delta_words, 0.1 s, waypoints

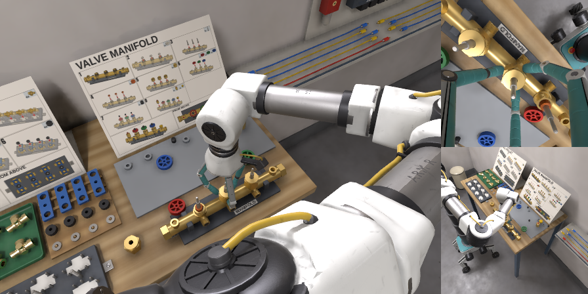R -11 702 363, 0 100 0, -72 0 -70, 35, tips 0 -25 199, 23 8 199, -18 13 199. Base. Camera 769, -3 81 59, 100 3 0

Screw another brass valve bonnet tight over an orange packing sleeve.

R up 1 tipaway 0 open 1i501501500m499499500 B500500500
